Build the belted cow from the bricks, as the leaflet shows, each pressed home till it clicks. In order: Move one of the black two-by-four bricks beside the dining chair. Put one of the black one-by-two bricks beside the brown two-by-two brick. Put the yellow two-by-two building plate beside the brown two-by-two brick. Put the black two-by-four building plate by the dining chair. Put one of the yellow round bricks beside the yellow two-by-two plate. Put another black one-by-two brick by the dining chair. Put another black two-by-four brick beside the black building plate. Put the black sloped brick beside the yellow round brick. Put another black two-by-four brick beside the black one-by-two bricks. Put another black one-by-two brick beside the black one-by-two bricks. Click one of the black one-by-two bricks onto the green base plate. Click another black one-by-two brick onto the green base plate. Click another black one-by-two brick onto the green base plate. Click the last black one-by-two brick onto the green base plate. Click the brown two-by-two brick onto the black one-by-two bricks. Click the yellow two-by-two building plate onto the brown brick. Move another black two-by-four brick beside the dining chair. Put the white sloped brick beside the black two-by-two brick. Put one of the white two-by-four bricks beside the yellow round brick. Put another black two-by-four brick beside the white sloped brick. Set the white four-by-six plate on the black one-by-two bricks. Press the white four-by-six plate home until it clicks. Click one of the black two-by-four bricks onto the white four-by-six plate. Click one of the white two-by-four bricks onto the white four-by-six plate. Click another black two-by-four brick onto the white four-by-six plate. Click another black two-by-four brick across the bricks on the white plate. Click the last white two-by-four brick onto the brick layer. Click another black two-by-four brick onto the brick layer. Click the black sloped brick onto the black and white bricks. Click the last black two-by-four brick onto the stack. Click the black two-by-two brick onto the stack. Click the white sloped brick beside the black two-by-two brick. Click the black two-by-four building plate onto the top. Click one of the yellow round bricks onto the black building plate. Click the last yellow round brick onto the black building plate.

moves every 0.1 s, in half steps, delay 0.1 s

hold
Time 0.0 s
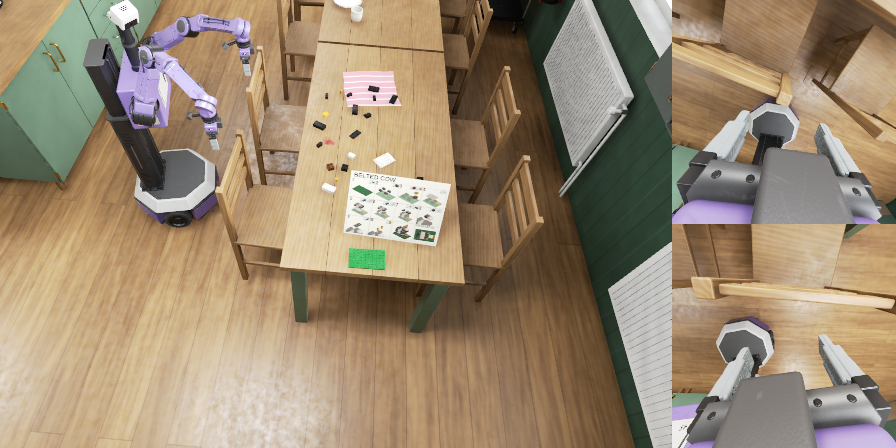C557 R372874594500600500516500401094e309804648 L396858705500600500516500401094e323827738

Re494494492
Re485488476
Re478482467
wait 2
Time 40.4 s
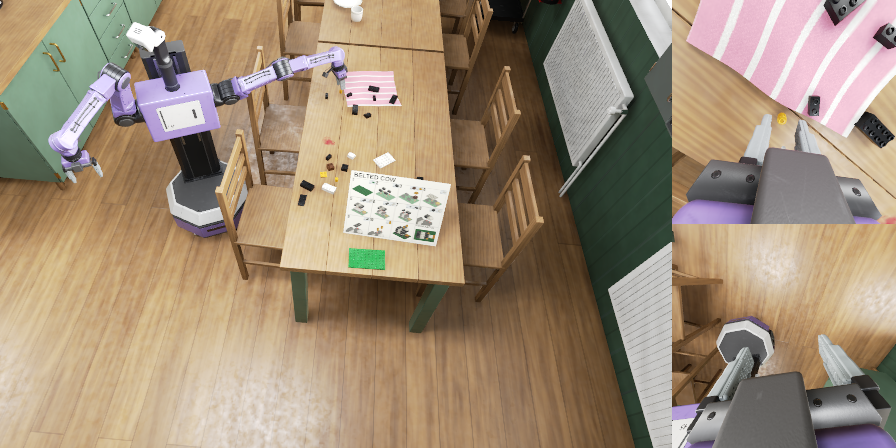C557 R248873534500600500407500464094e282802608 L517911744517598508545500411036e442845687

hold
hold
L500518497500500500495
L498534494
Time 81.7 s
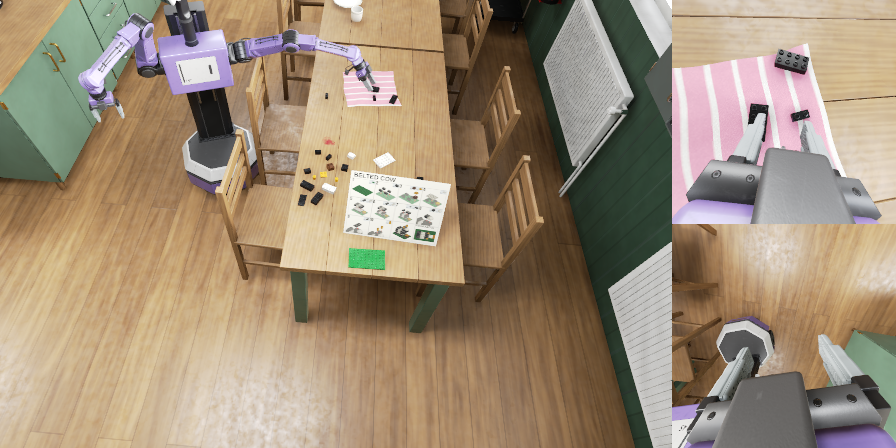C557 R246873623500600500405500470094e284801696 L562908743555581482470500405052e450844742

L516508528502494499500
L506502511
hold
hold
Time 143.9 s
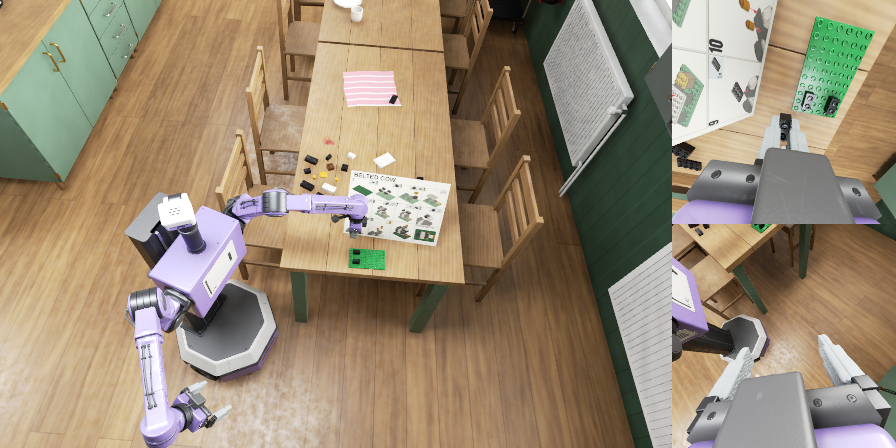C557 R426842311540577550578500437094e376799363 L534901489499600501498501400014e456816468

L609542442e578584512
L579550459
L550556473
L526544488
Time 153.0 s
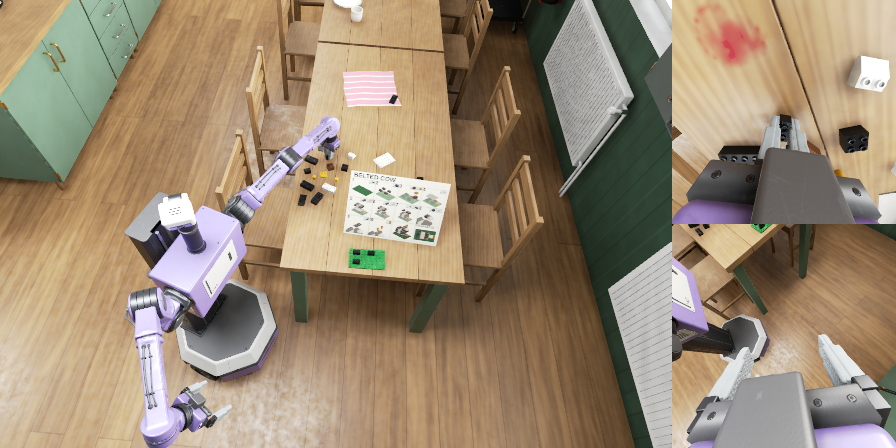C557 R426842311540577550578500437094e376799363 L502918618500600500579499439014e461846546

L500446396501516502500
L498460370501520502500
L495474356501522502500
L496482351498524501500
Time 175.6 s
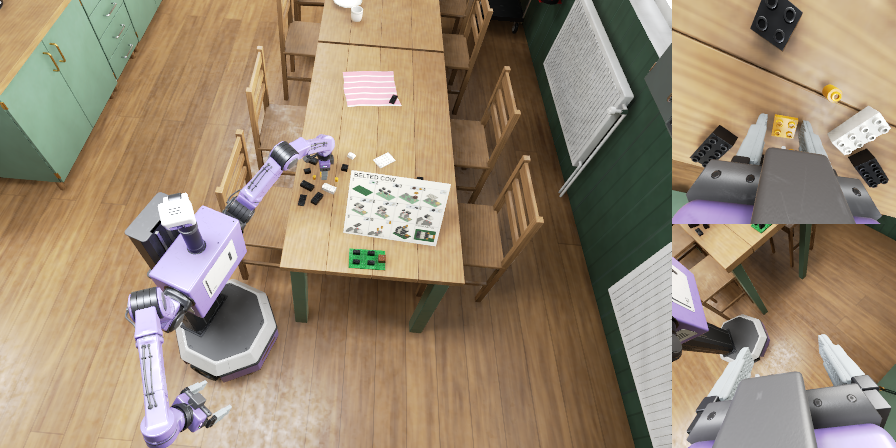C557 R426842311540577550578500437094e376799363 L497922591500600500515500401046e459823530

L500500500500500500460
L500500500500500500460
L500498500500500500460
hold
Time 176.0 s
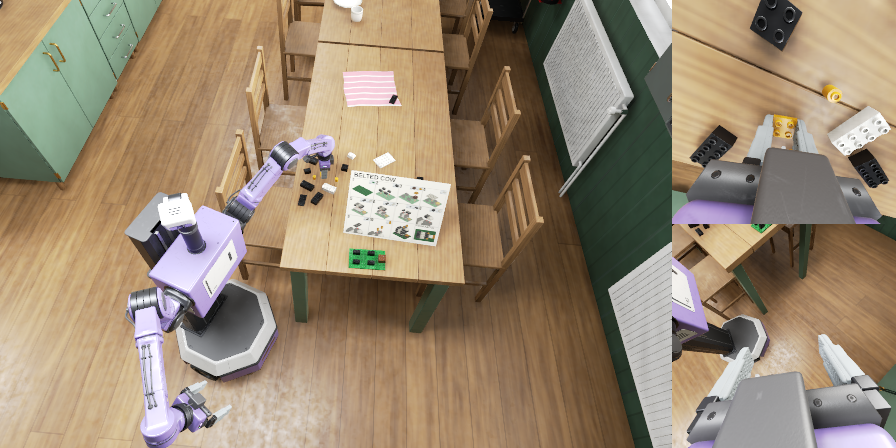C557 R426842311540577550578500437094e376799363 L497923591500600500515500401031e459823530

L499484496
L500458490
L501440464500502500500
L504432428
L506440391500504500500
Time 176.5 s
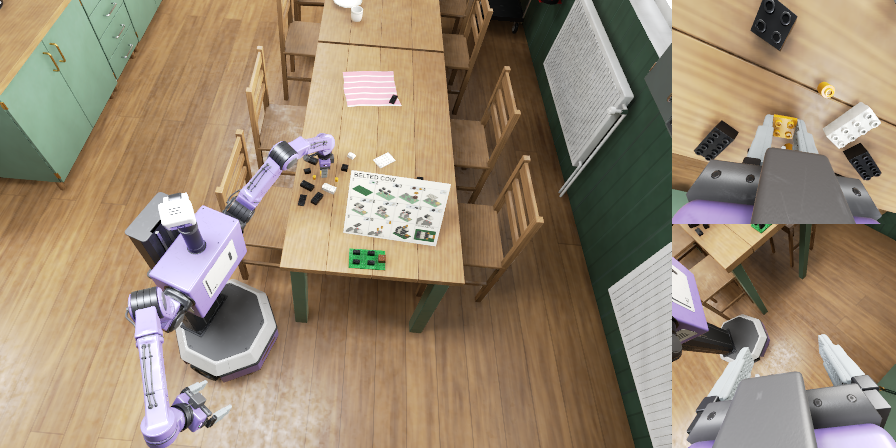C557 R426842311540577550578500437094e376799363 L497917588500600500515500401031e457818526

L508450367498504501500
L507460355498506501500e477446392
L509464351
L508468350498506501500
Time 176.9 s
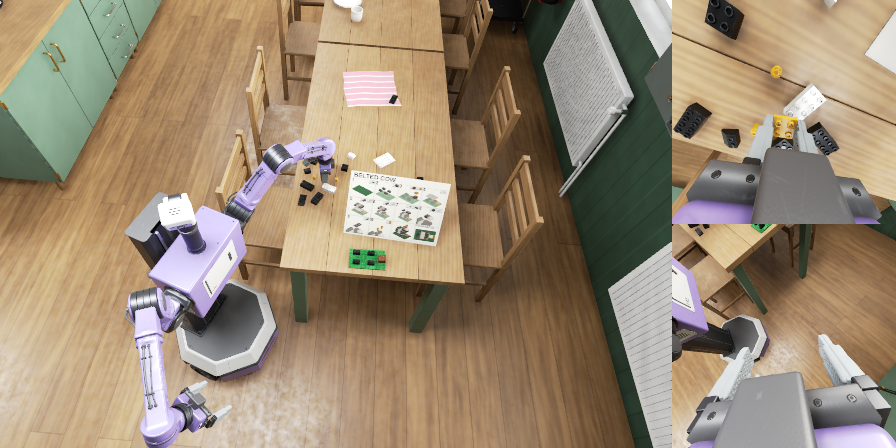C557 R426842311540577550578500437094e376799363 L498909571500600501513501401031e454811514

L508468350498506501500
L508468350498506501500
L508466350
L511468350498506501500e454484402
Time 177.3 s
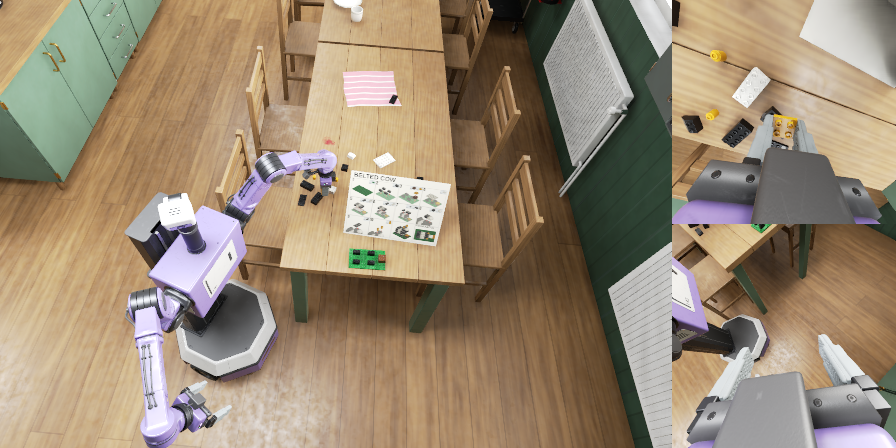C557 R426842311540577550578500437094e376799363 L499904548500600501510501400031e449805497

L516470351e457490405
L529474354498506501500e467500415
L545480357498506501500e481506427
L564488365497506500500e501514442
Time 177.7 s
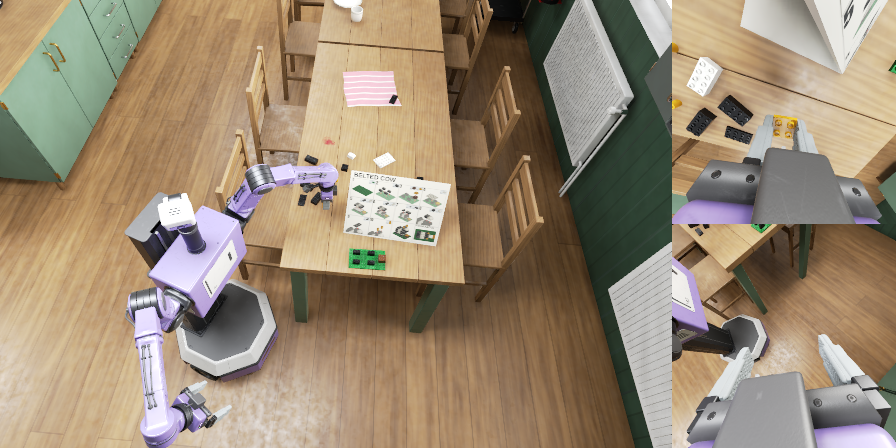C557 R426842311540577550578500437094e376799363 L501899526500600501507501400031e442803482

L582496372497506500500
L597504383497506500500
L610512390497506500500
L619516402499506498500
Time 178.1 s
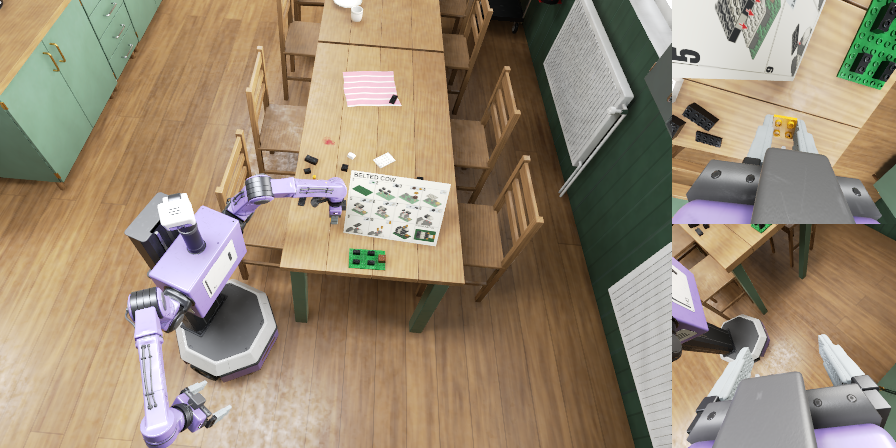C557 R426842311540577550578500437094e376799363 L514898504500600501504501400031e446807473

L625520410499506498500
L631522418499506498500e585568494
L632524422499506498500
L634526425499506498500
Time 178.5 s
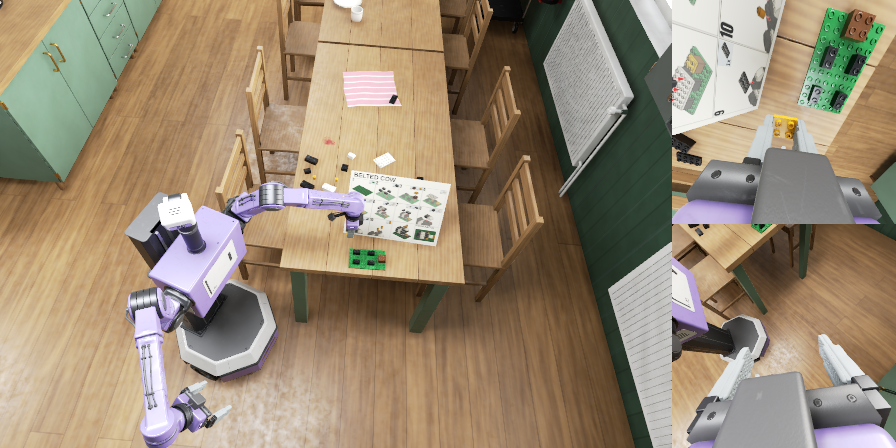C557 R426842311540577550578500437094e376799363 L533901490499600500501500400031e459816472

L634526425499506498500
L630528431499506498500
L619532436
L596540451499504498500
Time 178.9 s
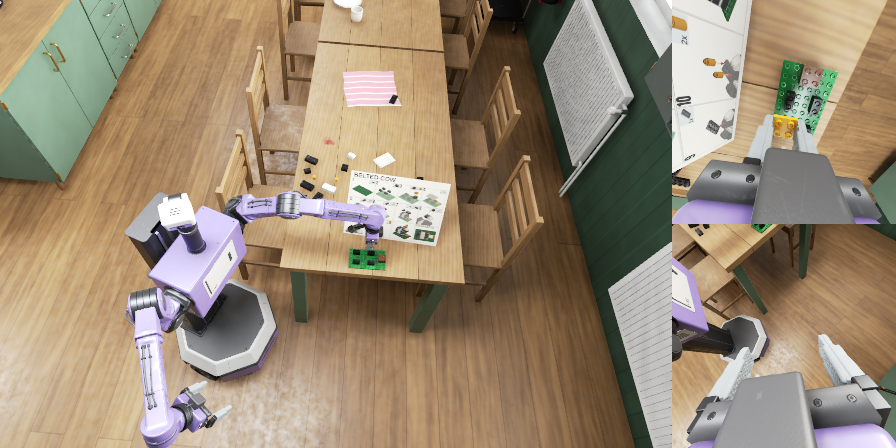C557 R426842311540577550578500437094e376799363 L551904480499600500498500400031e470828474

L563550468
L537548483
L517534492
hold
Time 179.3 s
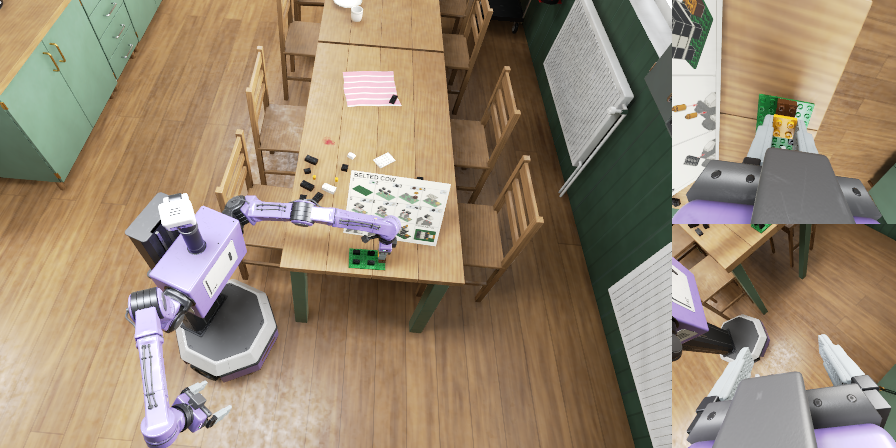C557 R426842311540577550578500437094e376799363 L563911473499600500496500400031e480844477

hold
L501502502
hold
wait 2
L500508500
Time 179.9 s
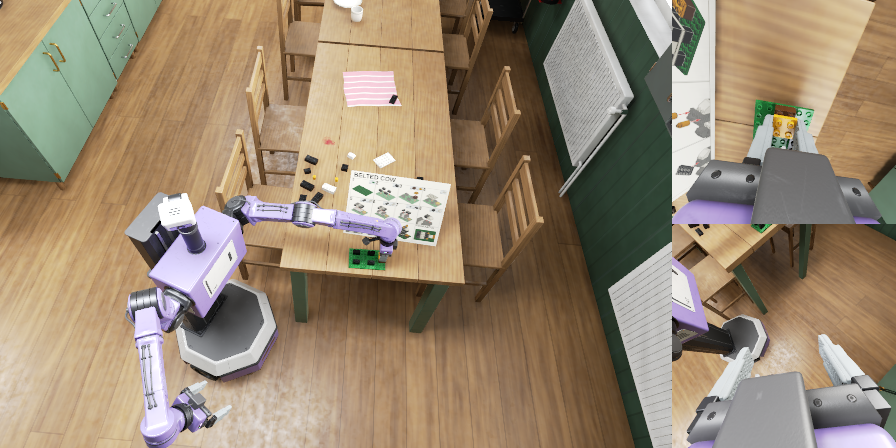C557 R426842311540577550578500437094e376799363 L564913473500600500496500400031e481846478

L500514500
L501516502
L503512500
hold
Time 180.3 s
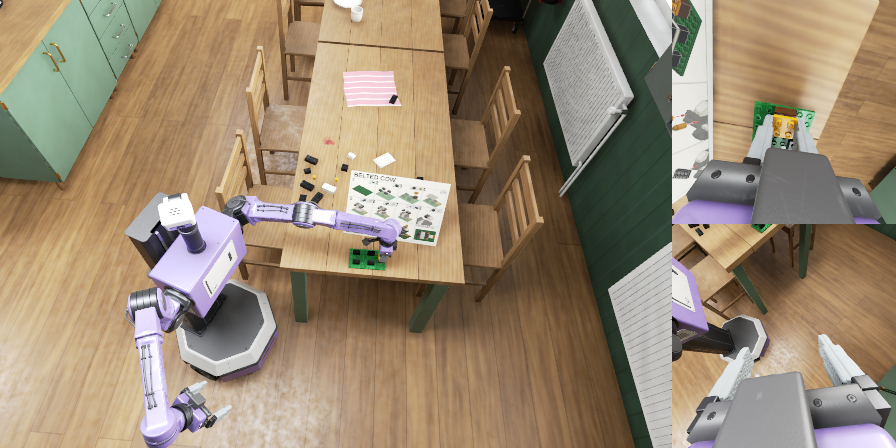C557 R426842311540577550578500437094e376799363 L564915473500600500496500400031e481847478

hold
hold
L498506501
L498510501
L498514501
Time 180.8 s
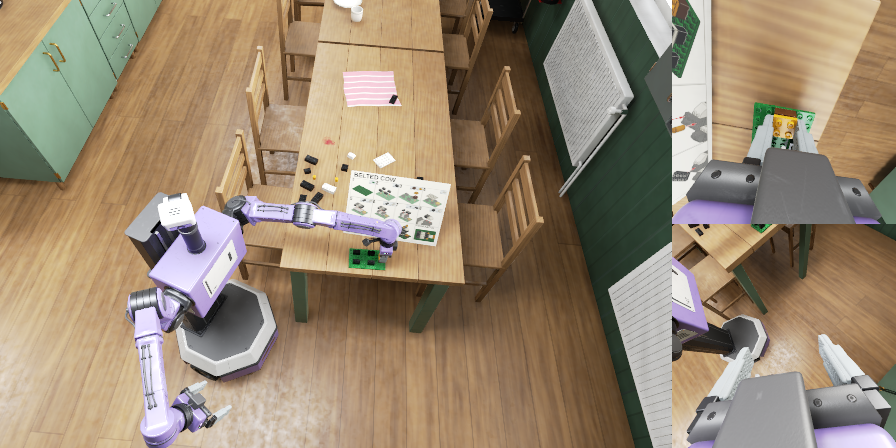C557 R426842311540577550578500437094e376799363 L564915473500600500496500400031e481848478

L498518501
L498520501
hold
hold
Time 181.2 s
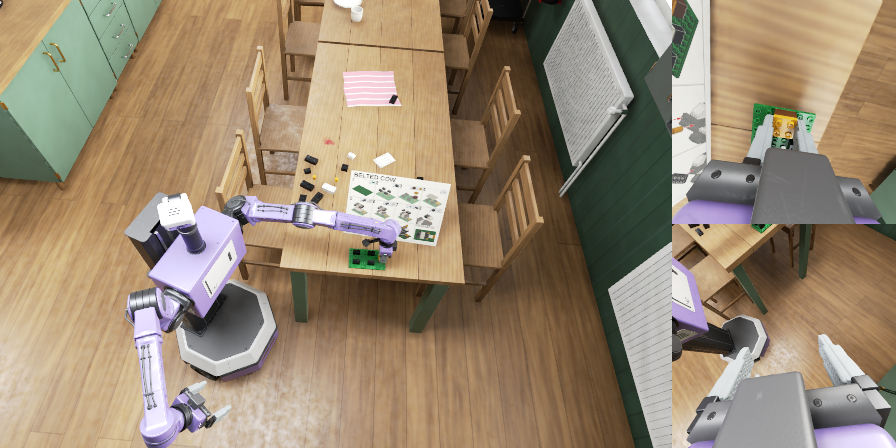C557 R426842311540577550578500437094e376799363 L564916473500600500496500400031e481848478

hold
R524522505498502501500e540504513 L500508500
R546544508497504502500e567508523 L500502500
R574572512494508505500e593516531 L500500500
R591590515492510506500e598522532 L500500500500500500510
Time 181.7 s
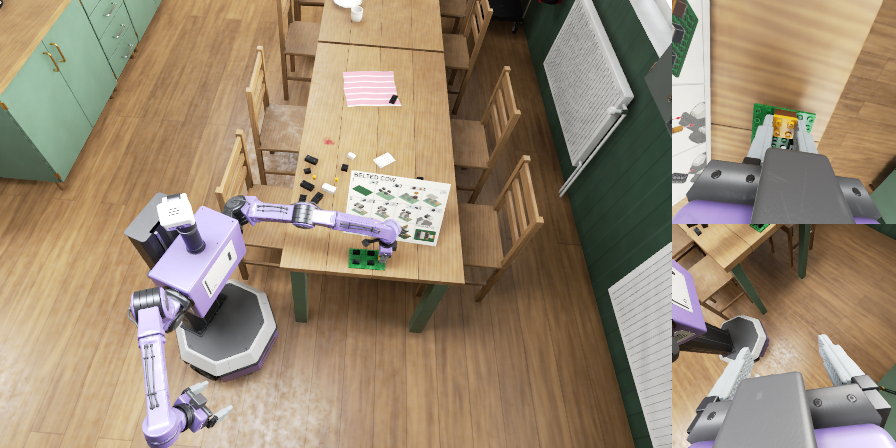C557 R428844311540577550578500437094e380800364 L564916473500600500496500400031e481848478

R600600520492512506500e597528533 L500500500500500500509
R605600527494512505500e592532534
R609586543498512501500e577530537
R613566561503512498500e562526543 L498496501
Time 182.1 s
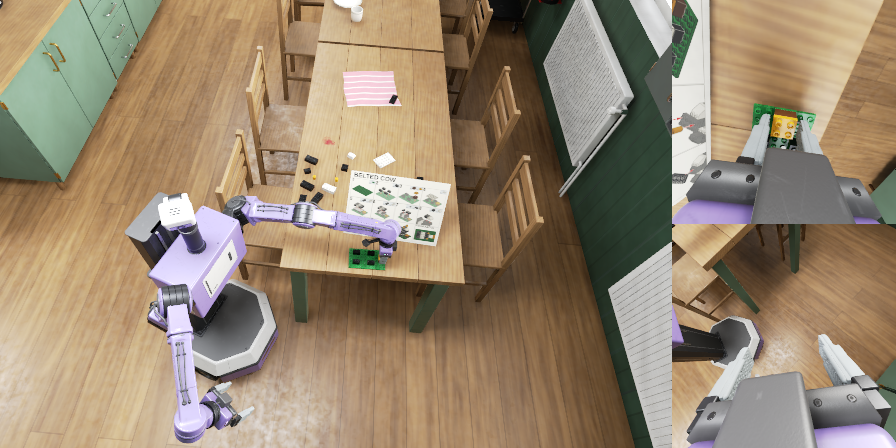C557 R442858314541580545574500433094e395803369 L564916473500600500496500400040e481847477

R614538580507510492500e540516550 L498472501
R612514596512508489500e525508554 L492444506500498500530
R606492608514506485500e509502556 L470420523500496500500
R600474615517506482500e499498556 L444412542500490500500e448396484
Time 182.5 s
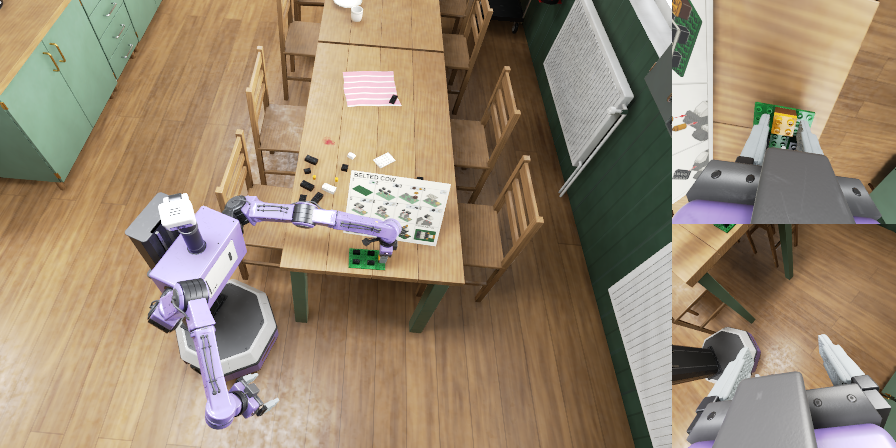C557 R462867327546577545570500428094e404807378 L564912473500600500496500400068e480843478

R597464617518504481500e486490548 L418416561500486500500
R595458618519504478500e470482530 L402424573500484500500
R594456620519504478500e463478517 L392432580501482502500
R594454620520504477500e460480510 L389436582501482502500
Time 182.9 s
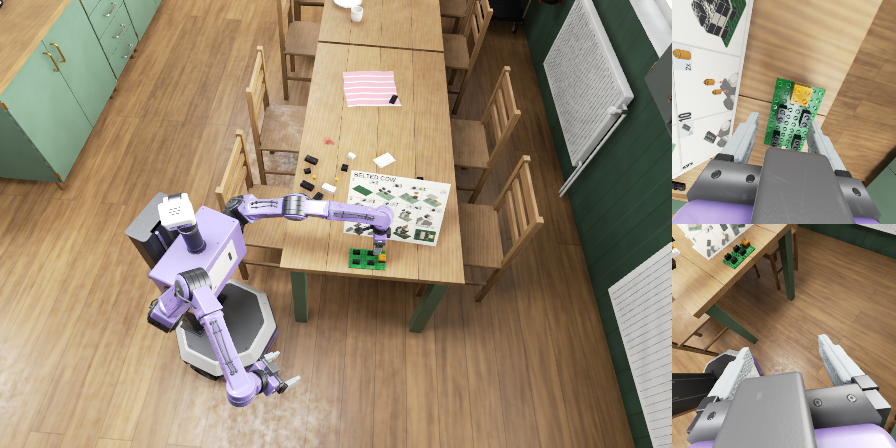C557 R476863342553569549568500427094e403806384 L554900480501600500502500400070e471829475

R594454620520504477500e465482503 L388438584501482502500
R594454620520504477500e473486500 L388438584501482502500
R594452620519504478500e478490494 L388438581500482503500
R593452618519504478500e487494490 L389438582500482503500
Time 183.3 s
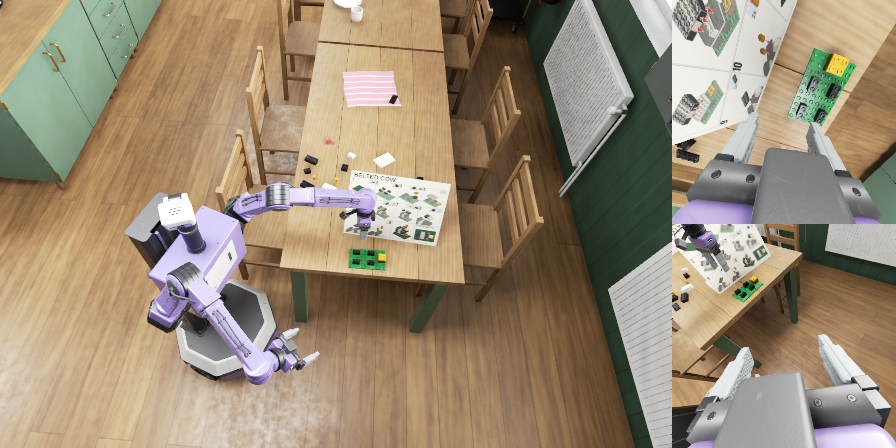C557 R493856363562556555566500425094e397803385 L535889495501600500513500401070e454811475

R593452618519504478500e495498486 L389440582500482503500
R593452618519504478500e502500483 L390440584501482502500
R591450619518504477500e513506488 L393440587501482502500
R593450618518504477500e521510484 L395442590501480502500
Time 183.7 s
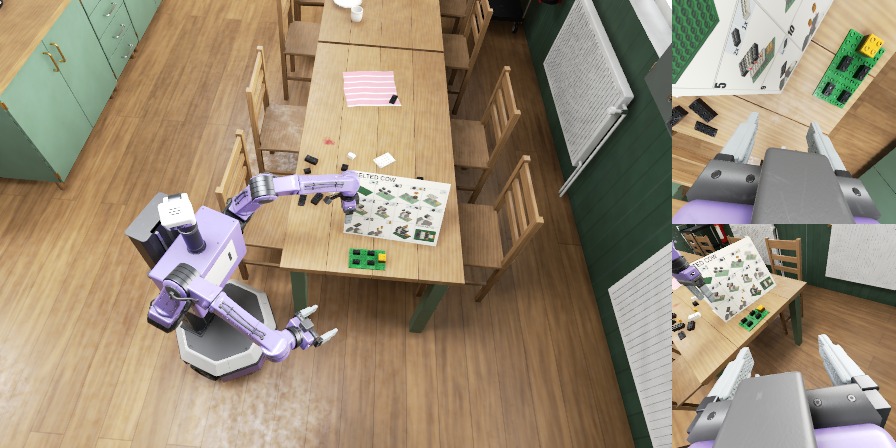C557 R506850379568545558565500424094e397803383 L520881506501600500521500402070e444805476

R593452618519504476500e530516483 L402446600501480502500
R593452618519504476500e538520481 L411454608500480503500e459482518
R591452616520504477500e546526481 L425462620500480503500e494496512
R589450613518504477500e553534491 L440472627500480503500e528508504
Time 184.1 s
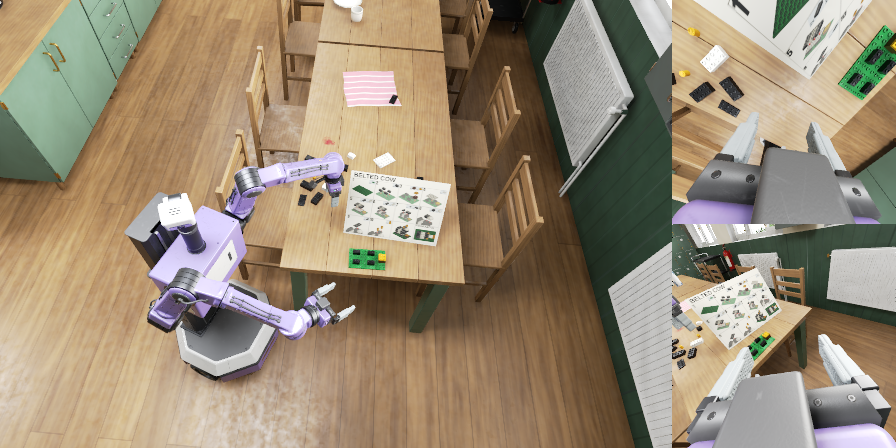C557 R520844397573531561564500423094e401805381 L505873521501600500531500405070e434800479

R582454604517504480500e553536491 L456488615501482502500e545514504
R570460588514502482500e549536496 L470500594e543512511
R547470560510502487500 L483506560503492500500e530508510
hold
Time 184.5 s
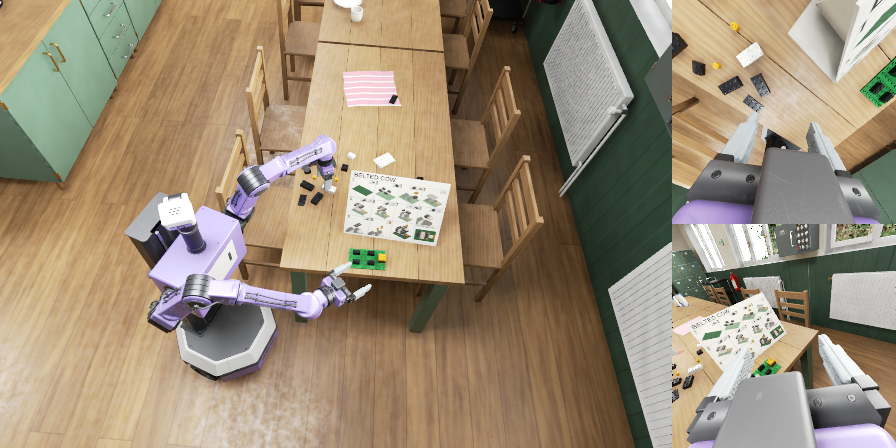C557 R535837415577517562562500422094e411811380 L497870540500600499540499408070e439802481

hold
hold
L500498500500500500500
hold
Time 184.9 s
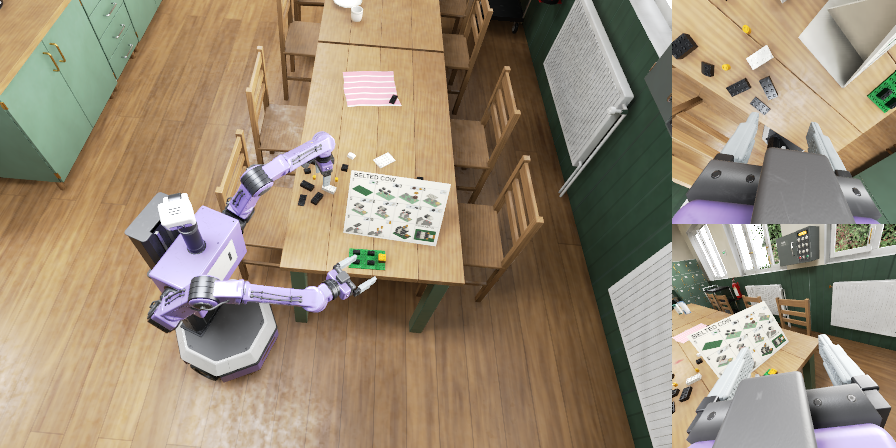C557 R536835417578514561562500421094e411812380 L496870542500600500542500409070e440802481

hold
R500500500
R499504506500498500500
R496516525500492503500e509508496
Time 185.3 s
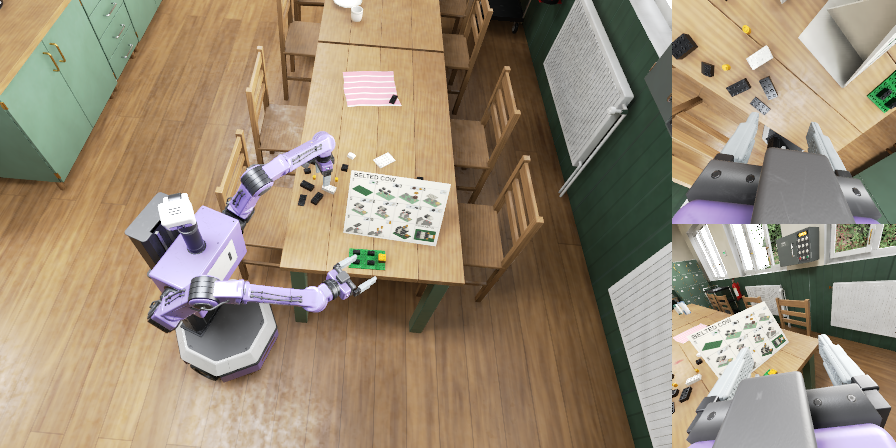C557 R537835417578514561562500421094e411812380 L496870542500600500542500409070e440802481

R489534553498484507500e517516492
R482554586496472511500e527524490
R470568614494462512500e536534488
R457576637494454512500e545544487
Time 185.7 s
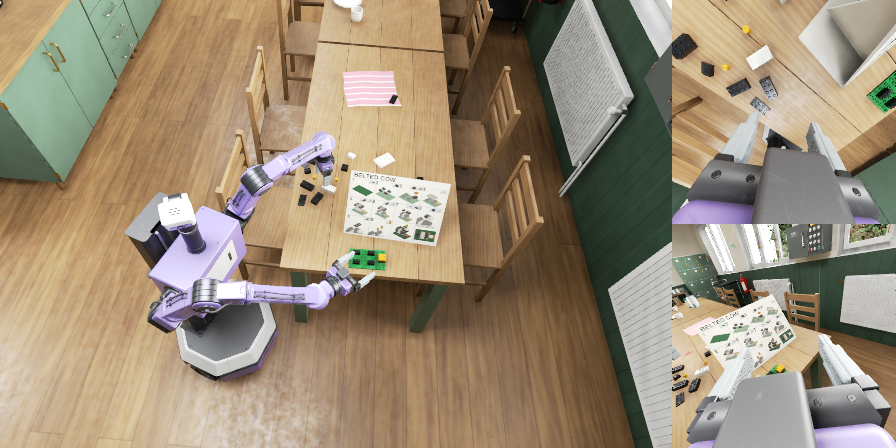C557 R534842428569518570571502429094e415815379 L496870542500600500542500409070e440802481

R442578650496448511500e550554483
R430572654497444510500e553564481
R425560648498444507500e556574478
R425544633500446503500e556582478 L498500501
